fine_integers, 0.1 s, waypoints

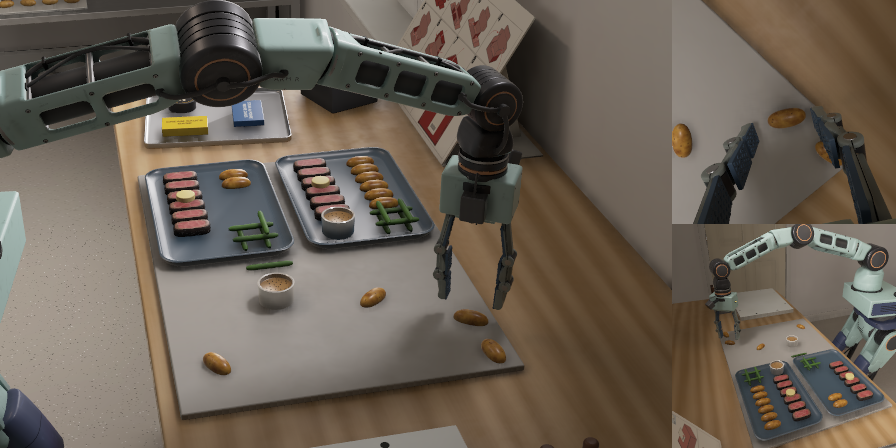R 705 81 62, -1 0 -100, 92 -40 -1, 63. Base. Camera 410 -1186 894, 7 87 -50, 100 -8 0
70469,8092,6189,-26216,-17182,60,6333,0,0,0

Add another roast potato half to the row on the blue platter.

70802,7929,5733,-26316,-17169,-3,6333,36,12,2
